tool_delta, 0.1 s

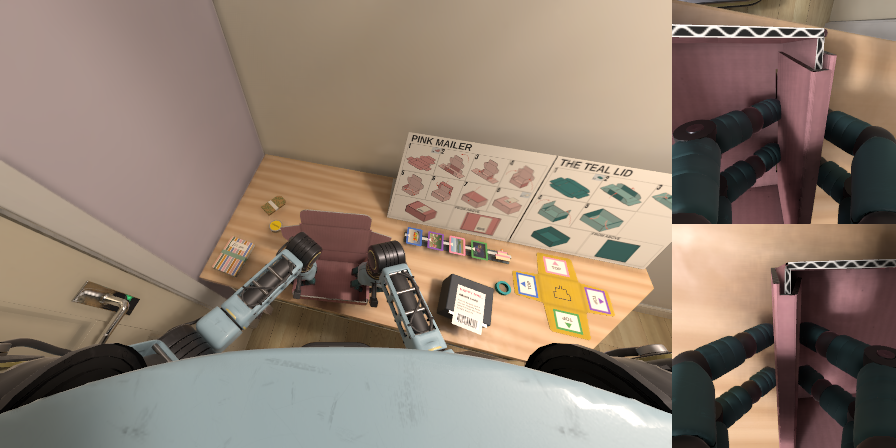R 92 739 218, -10 100 1, -99 -10 11, 11, tips 18 -12 128, 19 15 128, -19 16 130, -19 -11 127. L -113 753 243, -17 98 2, -98 -17 9, 4, tips 19 12 129, 19 -8 128, -19 -8 128, -19 12 129. Base. Head 0 60. Camera 775, 0 87 50, 100 0 0

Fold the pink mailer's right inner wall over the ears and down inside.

R500494501487500500489t500511495i500472485m500469483r500521488 L503502510499501500496t500491496i500514494m500514494r500485493 B500500500
